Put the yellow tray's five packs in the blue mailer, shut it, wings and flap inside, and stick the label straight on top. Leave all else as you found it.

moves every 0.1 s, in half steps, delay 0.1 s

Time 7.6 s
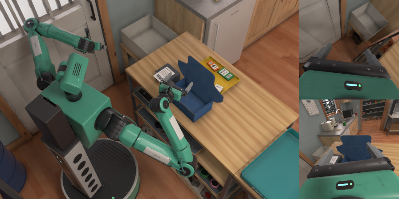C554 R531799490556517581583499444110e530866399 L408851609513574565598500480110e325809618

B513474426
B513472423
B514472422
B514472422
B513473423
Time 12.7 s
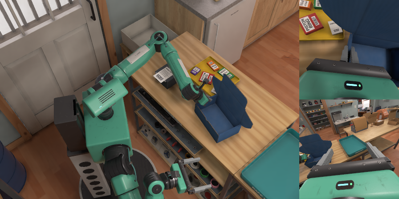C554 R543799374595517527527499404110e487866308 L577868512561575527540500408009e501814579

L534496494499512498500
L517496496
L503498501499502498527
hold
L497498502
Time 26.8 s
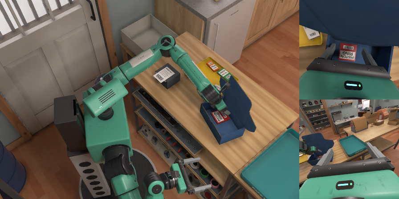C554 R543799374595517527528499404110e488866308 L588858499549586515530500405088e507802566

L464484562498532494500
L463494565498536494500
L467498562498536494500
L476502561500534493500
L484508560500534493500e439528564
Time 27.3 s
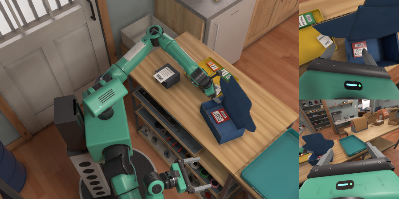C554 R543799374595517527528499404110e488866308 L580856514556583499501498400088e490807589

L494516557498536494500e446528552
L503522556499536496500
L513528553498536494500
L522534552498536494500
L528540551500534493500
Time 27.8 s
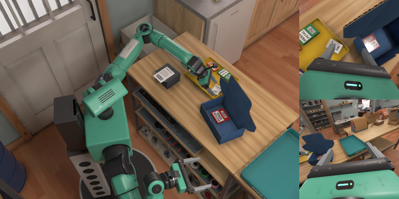C554 R543799374595517527528499404110e488866308 L581863529557580478467498406088e477817601

L532540546500534493500
L528534539498530494500
L521526532499524496500
L510512520
L502502506501504497500
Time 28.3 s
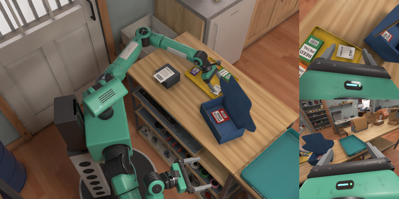C554 R543799374595517527527499404110e488866308 L588872540552577463443500418088e477826602

hold
hold
L498524501
L498550501500502500500
L498552501
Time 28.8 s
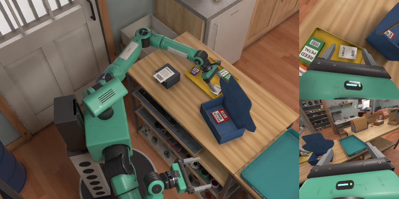C554 R543799374595517527527499404110e488866308 L588878540552576463442500419088e477828602

L500536500
L497518499
Le503496498
hold
hold
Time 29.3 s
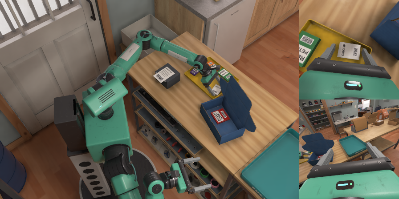C554 R543799374595517527527499404110e488866308 L588883540552576462441500419088e477829602

hold
L497498499500500500469
hold
hold
hold
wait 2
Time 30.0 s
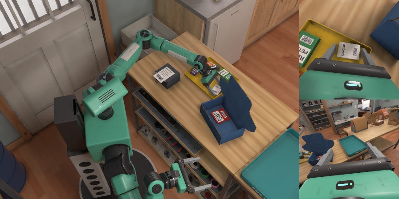C554 R543799374595517527527499404110e488866308 L588883540552576462441500419068e477829602

L498498501
hold
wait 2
L497468499
L493438497500498500500
L473424489501488502500
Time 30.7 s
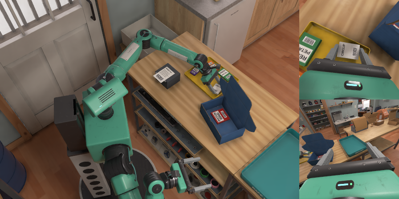C554 R543799374595517527527499404110e488866308 L587874539553577463443500418067e476827603

L451428480501476504500
L436436472501470504500
L434448469501466504500
L445458464501464504500e497460495
L463466457499466506500e519458481
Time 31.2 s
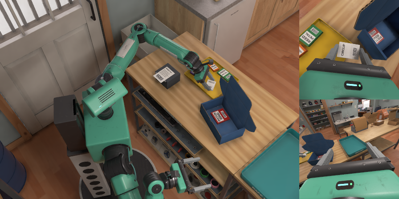C554 R543799374595517527527499404110e488866308 L573860532559578479468499405067e471816604

L482472450499466506500
L497480444501464504500
L514488441501464504500
L526492438501466504500
L537498433501466504500
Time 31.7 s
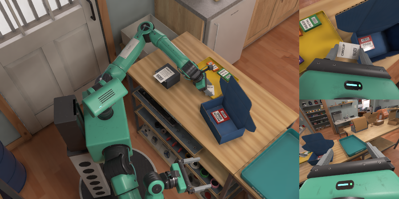C554 R543799374595517527527499404110e487866308 L574856516558581499500498400067e487807591

L545500430501464504500e586472405
L550502429501464504500
L548500431501466502500
L540502440501472502500
L531500456499478503500
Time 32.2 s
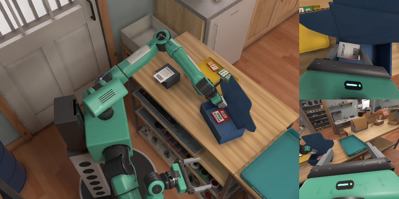C554 R544799374595517527527499404110e488866308 L588857498552584518532500405067e508802565

L516498477
L503498493499498498500
hold
hold
L499528506
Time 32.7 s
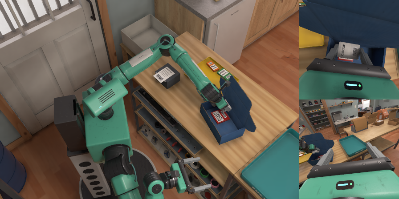C554 R543799374595517527527499404110e487866308 L590857494551584520537500407067e510802560

L500560507
L501578504
L499580503e513534494
L497566502e510526493
L496544501e508526497
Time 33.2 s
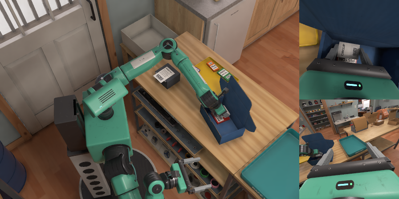C554 R543799374595517527527499404110e487866308 L591876495551584520537500407067e513811561

L496522501
L498506501500500500512
hold
hold
hold
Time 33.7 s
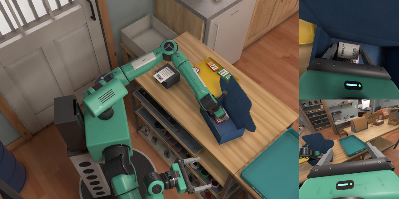C554 R543799374595517527527499404110e488866308 L591879495551584520537500407079e513813561

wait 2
L497464502
L497428502
L493406504
L490402514500504500475
L476428540500518500500e462468548
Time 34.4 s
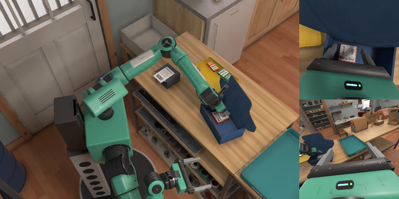C554 R543799374595517527527499404110e488866308 L589859497552584518534500406067e510804563

L460464567501532502500e443490585
L454486580501538502500e432504597
L457494581499538503500
L466498580499538503500
L476504580501538502500
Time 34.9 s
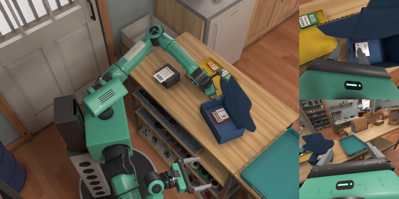C554 R543799374595517527528499404110e488866308 L579856518553585500499501400054e491806587

L487508583501538502500
L494512583501538502500
L502514584501538502500
L508516586501538502500e457528533
L512520585501538502500
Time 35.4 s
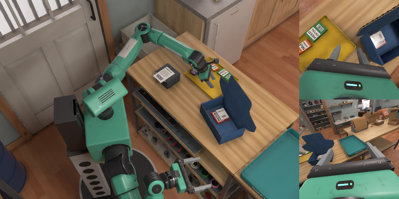C554 R543799374595517527528499404110e488866308 L579860539549585483466501406054e475815602

L515520586500538500500
L516522587500538500500
L519522588501538502500
L518520586501538502500
L517520584501538502500
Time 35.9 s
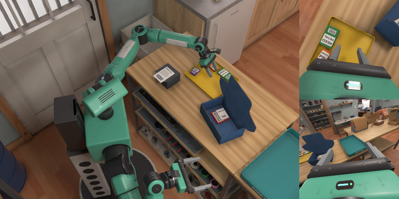C554 R543799374595517527527499404110e487866307 L584867566538586466432500426054e472824605

L515522586503538501500
L516522583503536501500
L514518572500532500500
L511512557500526500500
L504506531502514499500
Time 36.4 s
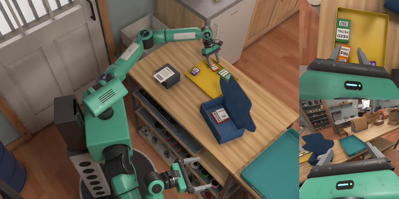C554 R543799374595517527527499404110e487866307 L588872585526586456414500448054e481829600

L500500507502504499500
Le505494497
hold
hold
hold
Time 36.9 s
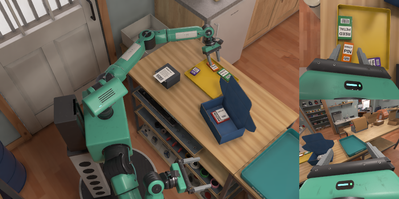C554 R543799374595517527527499404110e488866308 L588872585525586456413500450054e482828599

hold
L497524499
L498552497
L499556498
L499540498
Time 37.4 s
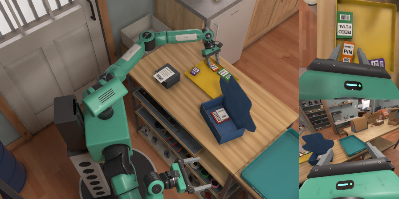C554 R543799374595517527527499404110e488866308 L588881585525586457413500450054e482832599

L497520499
hold
hold
L497498499500500500471
hold
hold
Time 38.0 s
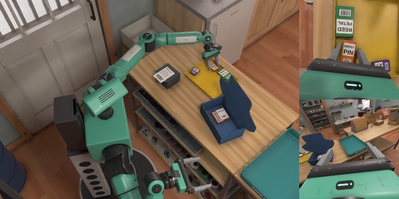C554 R543799374595517527527499404110e488866308 L588884585525586456414500450044e481833600

hold
hold
hold
L498466497
L496436491500496500500
L487430461500486500500
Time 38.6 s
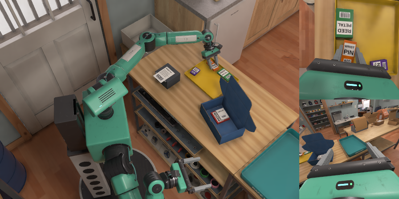C554 R543799374595517527527499404110e488866308 L588875583526586457415500447039e481830600

L475446428500476500500
L471460412500470500500e461472521
L469468405500468500500e471470514
L470472403500466500500e481472508
L470474403498466501500
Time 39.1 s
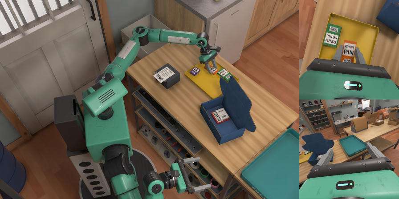C554 R543799374595517527527499404110e488866308 L580866558538587468434501424039e471822605

L469474401497466499500
L468474404497466499500
L470474403498466501500
L474476402500466500500
L483478401500464500500e549456461
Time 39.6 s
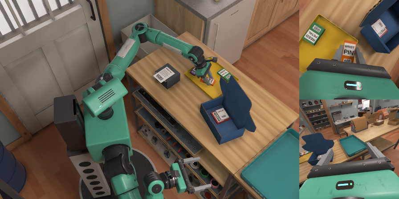C554 R543799374595517527527499404110e488866308 L574860533546586480459500409039e475815602

L495480401498462501500
L507484400498462501500
L517488401500464500500
L529488405500464500500e581464409
L538490408499462498500e581466397
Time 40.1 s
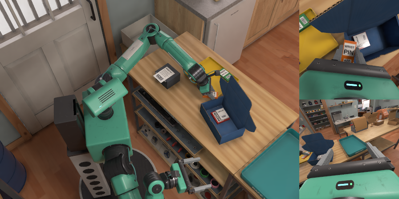C554 R543799374595517527527499404110e488866308 L577856506550587497493500400039e495803583

L546496410499464498500
L554498415499466498500
L555498416500466500500
L555498419500466500500
L548498431499472498500
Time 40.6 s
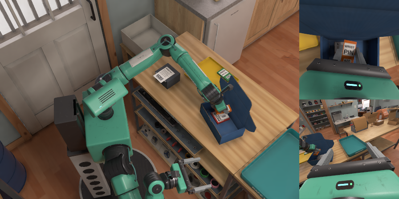C554 R544799374595517527527499404110e488866308 L594856480547587515530500404039e514800551

L537498447499478498500
L519498474499488498500
L503498493
hold
L498496504500500500500
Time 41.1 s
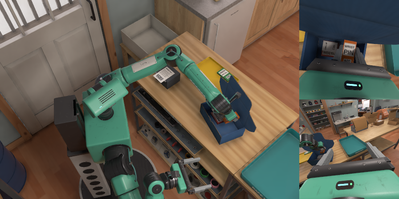C554 R543799374595517527527499404110e488866308 L598856474547587518537500407039e518801540

hold
L498502501
L496524505
L497548509
L498566508e509528499
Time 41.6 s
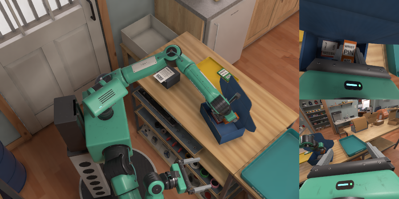C554 R543799374595517527527499404110e488866308 L598863475546587518537500407039e518804541

L499572503
L497574499
L497570502
L497556502
L498536501
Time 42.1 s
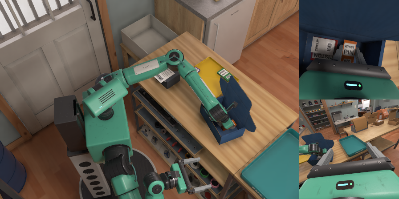C554 R543799374595517527527499404110e487866307 L598881475546587518537500407039e521813540

L497518499
L498504501500500500510
L497498502
hold
hold
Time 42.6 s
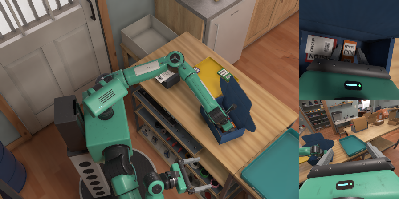C554 R543799374595517527527499404110e488866307 L598884475546587518537500407049e521814540

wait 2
L498466501
L498432501
L496408501
L494404506500498500540
L485414529501498497540
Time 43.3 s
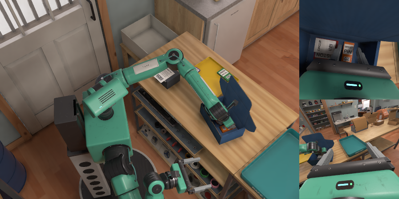C554 R543799374595517527527499404110e488866308 L598866476546587519537500407059e519806541

L473434554501496497540e475460545
L461462576501494497527e468468564
L454484590502494496500
L452496595503494498500
L454496597503494498500
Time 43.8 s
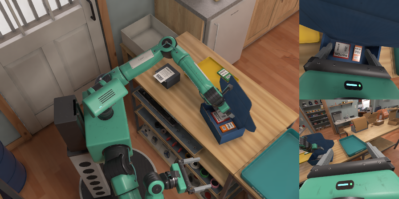C554 R543799374595517527528499404110e488866308 L589857493548585522541500409108e509798560

L451496597501492497500
L451496597501492497500
L454496597503492498500e444498572
L457498599503492498500e441498567
L468502602502492496500e442508564
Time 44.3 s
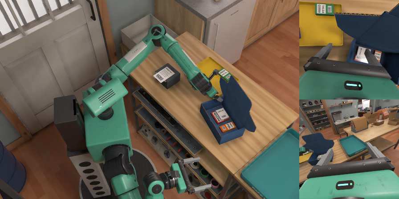C554 R543799374595517527528499404110e488866308 L576856520549583527547500412108e493798582

L484506604502492496500e447518558
L506514604502492496500e458524546
L526520598502492496500e473524532
L546522589504490495500e491522515
L560526580504492495500
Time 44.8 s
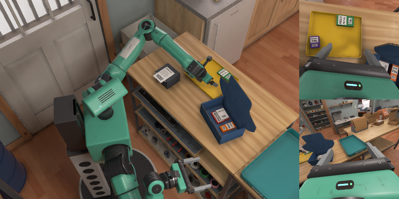C554 R543799374595517527527499404110e488866308 L579860550550580533555500416108e483803593

L569530569502492496500
L575530563502492496500
L579530558504494495500
L578528557503494493500e539520472
L565524548501494494500
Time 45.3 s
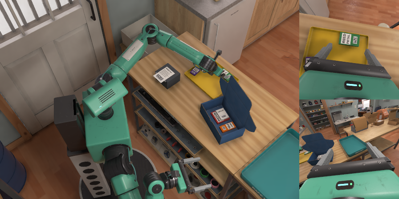C554 R543799374595517527527499404110e488866308 L600870568550578538560500420108e491810589

L550516537
L528508520501498497500
L508500505
hold
hold
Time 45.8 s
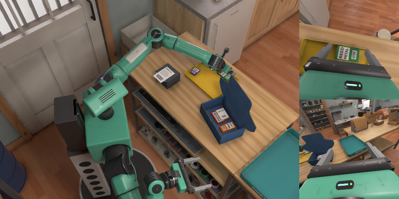C554 R543799374595517527527499404110e488866308 L607872573551577540562500422108e494813587

L501526497
L499552496
L499554498
L499538498
L497518499
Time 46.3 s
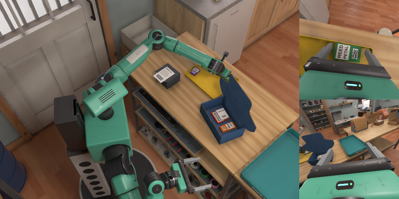C554 R544799374595517527527499404110e488866308 L607882572551577540562500422108e496818586

hold
hold
L498500501500500500473
hold
hold
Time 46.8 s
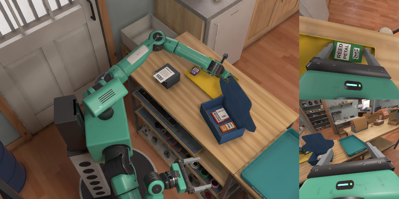C554 R543799374595517527527499404110e488866308 L607883572551576540562500422093e496818586

hold
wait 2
L496466501
L490436495500502500500
L466428477498504501500e479460511
L439438458499506503500
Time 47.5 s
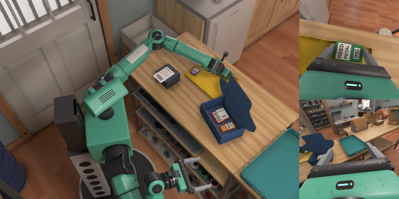C554 R543799374595517527527499404110e488866308 L606875571551577539561500421092e493813588

L425450447499506503500
L418462441498508504500
L419466438498508504500
L421468437498508504500e474476512
L427470428498508504500e486472500
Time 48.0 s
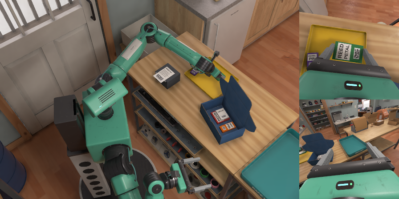C554 R543799374595517527527499404110e488866308 L585863555552578535555500417092e483805594

L438470419498508504500e501474490
L458474406498510504500e521476474
L478480397498510504500e539476458
L503488395498510504500e554482443
L523492397498510504500e559488437
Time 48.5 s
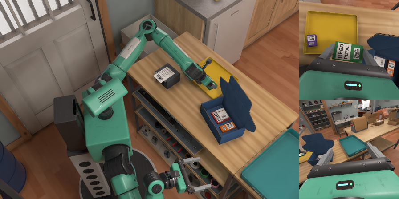C554 R543799374595517527527499404110e488866308 L574856531552580529548500412092e490798585

L535498401498510504500e562494431
L545502404498510501500e564500422
L549502406498508501500e560504420
L546502410498508501500e556508421
L540500422498508501500e543508431
